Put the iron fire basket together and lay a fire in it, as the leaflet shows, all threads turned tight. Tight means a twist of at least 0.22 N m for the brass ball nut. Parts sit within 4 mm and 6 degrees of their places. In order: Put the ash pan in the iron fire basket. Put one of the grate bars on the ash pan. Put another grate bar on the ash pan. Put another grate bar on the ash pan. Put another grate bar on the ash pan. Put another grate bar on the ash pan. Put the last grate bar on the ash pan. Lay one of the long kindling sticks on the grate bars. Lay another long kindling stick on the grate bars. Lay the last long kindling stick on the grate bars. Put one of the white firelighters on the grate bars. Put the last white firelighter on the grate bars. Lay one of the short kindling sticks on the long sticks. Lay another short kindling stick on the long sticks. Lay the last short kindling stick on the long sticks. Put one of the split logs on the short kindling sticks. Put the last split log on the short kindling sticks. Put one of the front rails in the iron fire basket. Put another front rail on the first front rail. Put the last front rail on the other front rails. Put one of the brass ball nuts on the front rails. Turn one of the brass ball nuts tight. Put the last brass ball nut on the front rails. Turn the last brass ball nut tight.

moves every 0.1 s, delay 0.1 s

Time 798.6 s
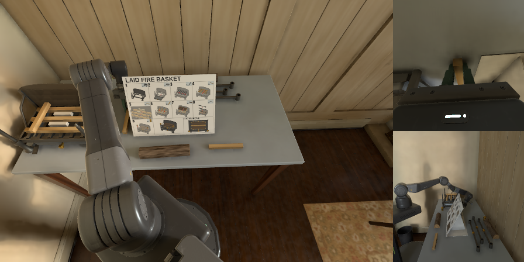C557 R405698413503586450600500506019e416597365

R500485499
R500471499
R500458500
R500452499
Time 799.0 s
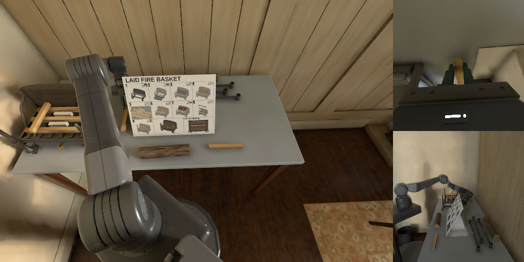C557 R405688413503587450600500506019e417589363

R499447498500498500500
R499448493499494500500
R495452484499484500500
R492457474500474500500
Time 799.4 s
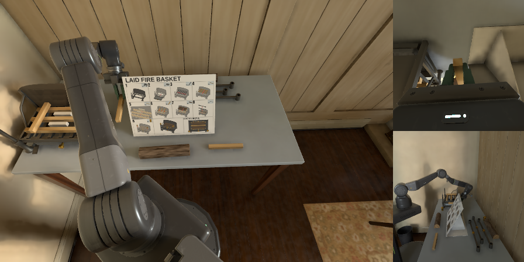C557 R404666410508586450599500517019e416572358

R488466468500467500500
R488474466500464500500
R488478466500464500500
R488478467500464500500
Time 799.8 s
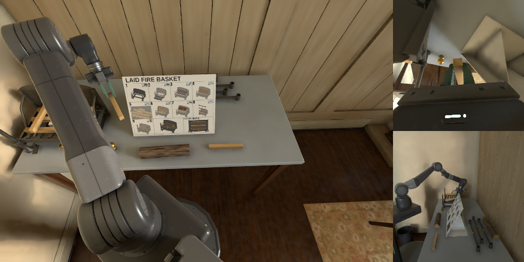C557 R399654396531587461577500563019e407555344

R487479467500464500500
R486479467500463499500
R486479468500463500500
R485480469499464500500
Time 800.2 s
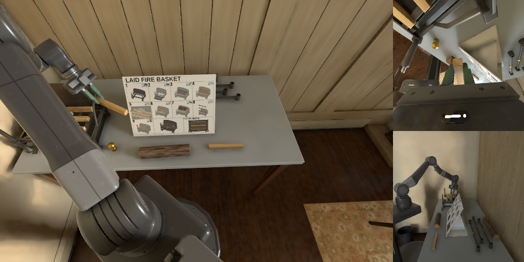C557 R393646383547587484532500595019e401540327

R482483472499464500500
R478487475500464500500
R473494480500464500500
R468500485500464500500
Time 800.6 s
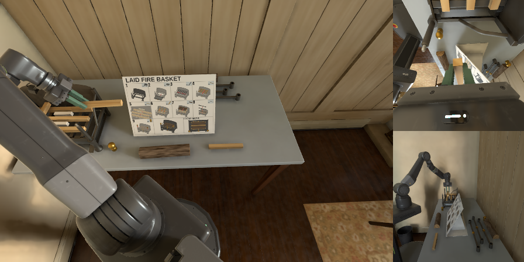C557 R383640373549587510478501598019e399530312

R462506491500464501500
R459510494500464501500
R457513495500464501500
R456513495500464501500
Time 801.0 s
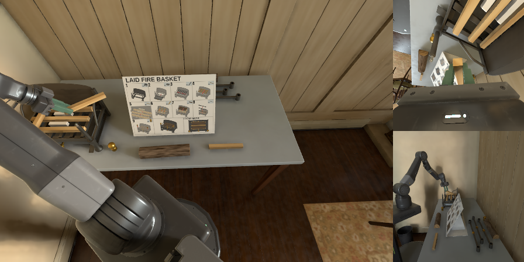C557 R366644370536587534431501572019e393531304

R456513494500464501500
R456512494500464501500
R457512494500464501500
R459511494500466501500
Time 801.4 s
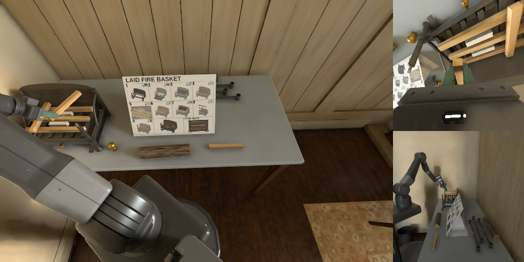C557 R347650367514587548403501526019e388533300

R469509495500474501500
R479506497500483501500
R490502499500491501500
R497500499
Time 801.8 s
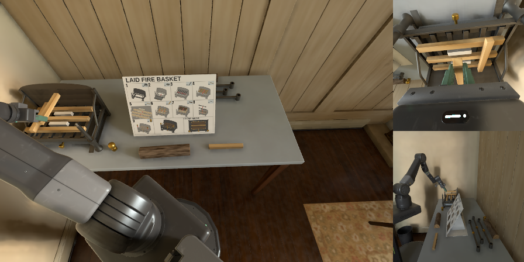C557 R336653365499587549400500498019e386534300

hold
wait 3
R502499501
R502500501
R502500501
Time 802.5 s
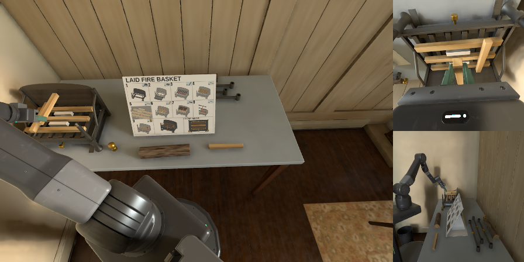C557 R337653366499587549400500498019e386534300

hold
hold
hold
R500512502500500501500
R500526504500499503500
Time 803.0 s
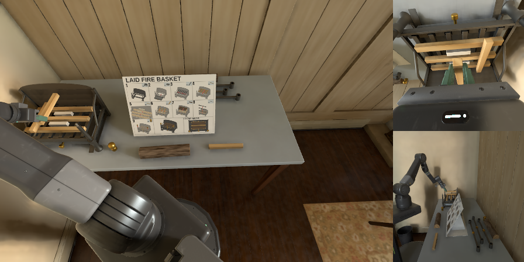C557 R336655366498587549400499498019e385536301

R500534504500499503500
R501532503500500503500
R501525501
R501516500
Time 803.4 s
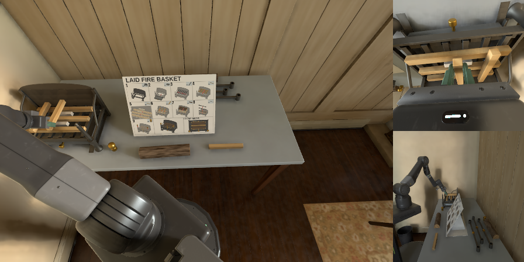C557 R336668367495587549400496497019e381543306

R501508500
hold
hold
R501500499500500500512
hold
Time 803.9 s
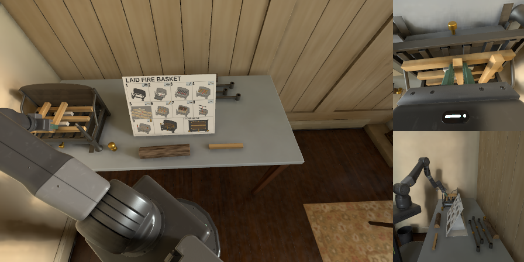C557 R336670368495587550400496497019e380545307

hold
hold
R501499500
hold
hold
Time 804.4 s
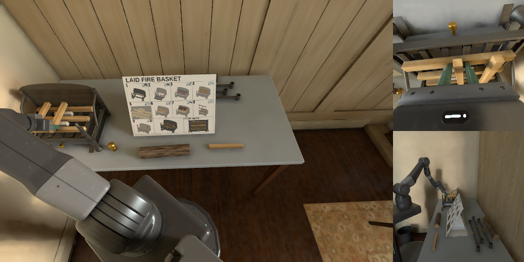C557 R336671367495587550400496497031e380545307

R501485500
R505472500
R523470503498505500500
R544477507496510500500
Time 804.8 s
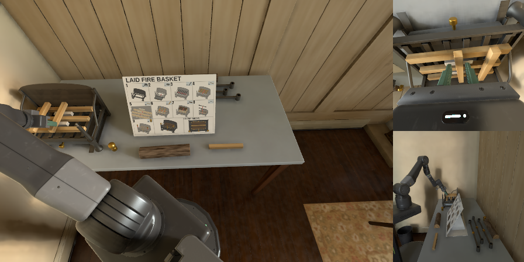C557 R340662368496587549400496500031e385538305

R560486511496513500500
R566493511496514500500
R568496511495514500500
R568496511495514500505
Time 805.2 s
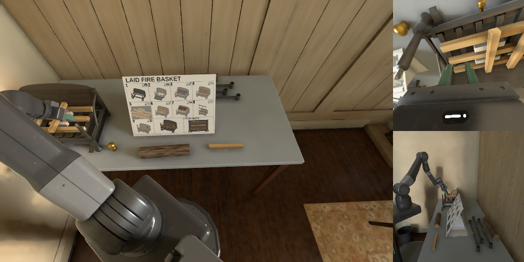C557 R367658373505590543402496520031e398530309

R569496511495515500500
R568496511495515501500
R568496511496515501500
R568497510496515501500
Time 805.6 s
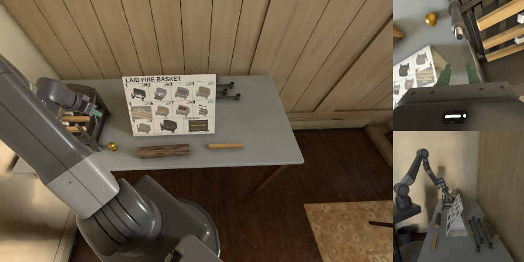C557 R396657378512593534409496541036e411524315

R567498508495515501500
R567499506495515502500
R568500503496515502500
R568502500496515502500
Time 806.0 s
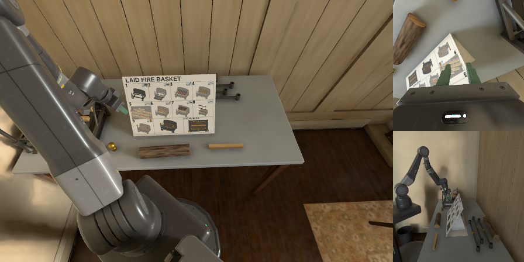C557 R425656381515596524420497560036e426522321

R567505496496515502500
R567507492496515502500
R566509488497515503500
R565511486497515503500
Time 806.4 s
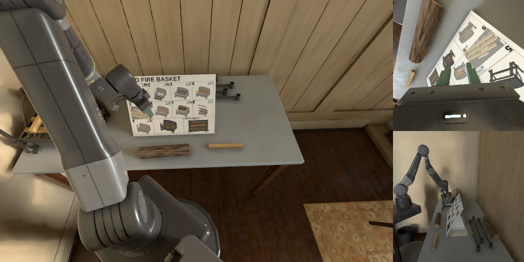C557 R454660378515598515436498577036e440521326

R564513484497515503500
R564514482497515503500
R563513482497514503500
R563513483497514503500
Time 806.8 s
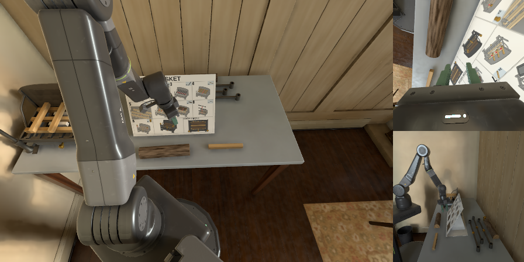C557 R481665371512599508454498589036e457524331

R563513483497515504500
R563513483498515504500
R563514483498514504500
R563514483498514504500
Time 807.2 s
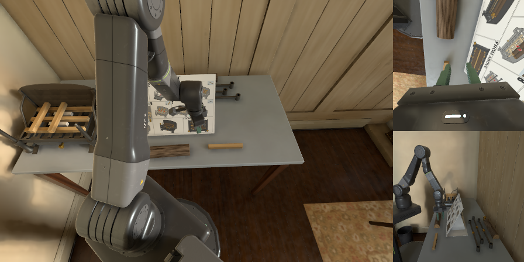C557 R508671364506600503475499597036e478529334

R561513484498514503500
R557512485499513503500
R544509488499510503500
R530506492500507502500
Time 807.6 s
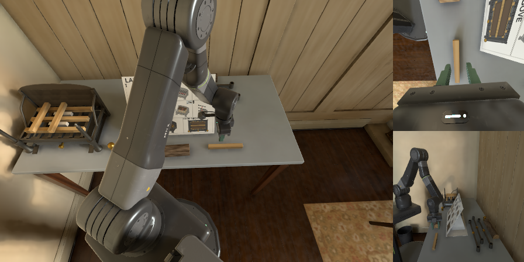C557 R532677358500600500493500600036e496536333

R514502496500504500500
hold
hold
hold
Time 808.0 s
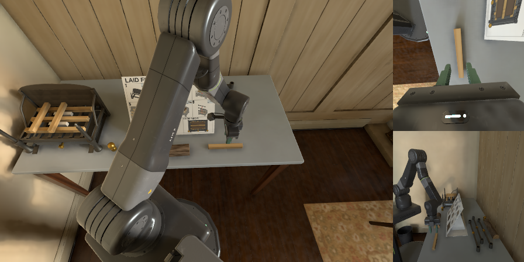C557 R536677357500600500497500600036e499537332

hold
hold
R498500500
R497500500
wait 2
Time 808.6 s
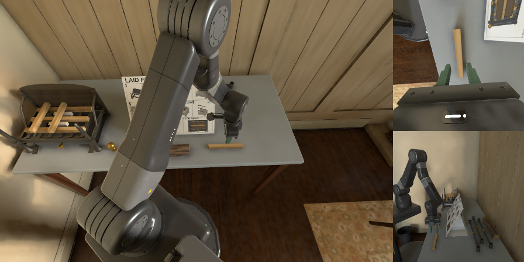C557 R535678357500600500497500600036e499537332

hold
R500509500
R502520501
R503529501
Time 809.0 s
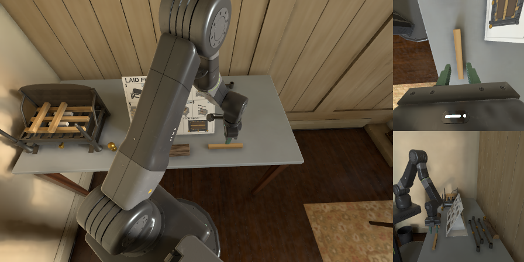C557 R536682357500600500497500600036e501540335

R502531501
R500528500
R500523500
R500519500
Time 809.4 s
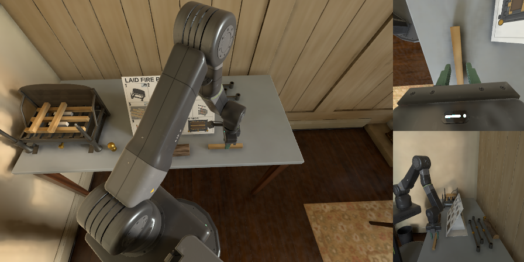C557 R536694358500600500497500600036e505550340

R499516500
R499509500
hold
hold
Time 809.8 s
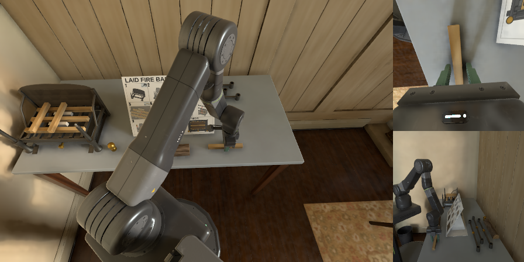C557 R536698358500600500497500600036e506553342

R499499499500500500476
hold
hold
hold
hold
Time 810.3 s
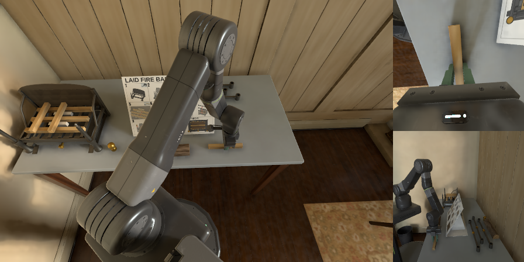C557 R536698358500600500497500600019e506553342

hold
R499499500500500500492
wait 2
R500487499
R497473499500499500500
R484463498500496500500
R469461496500492500500
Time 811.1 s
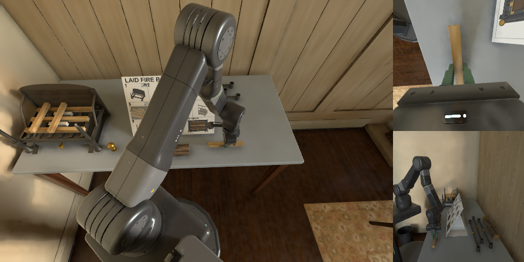C557 R533689357500600500494500600019e502545338

R456463494500489500500
R448467493500487500500
R445469493500486500500
R445469493500486501500
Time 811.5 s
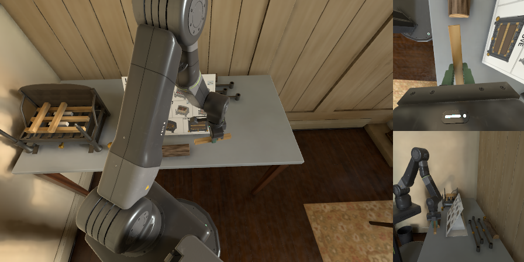C557 R513674355501600500476500597019e485530332

R445469493500486501500
R445469492500485501500
R444469492500485500500
R444470493499486500500
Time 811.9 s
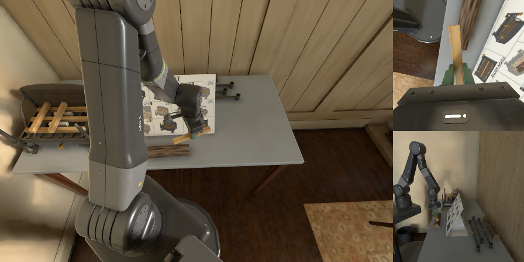C557 R490661352501600500455500590019e466518321

R444470493499486501500
R445470494500486501500
R444472496500486501500
R442474499500485501500
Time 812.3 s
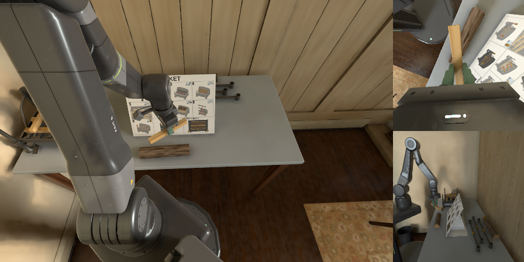C557 R466648350501600500438500578019e452509306

R440478502500485501500
R439481506500485501500
R439485510500485501500
R438489514500485501500
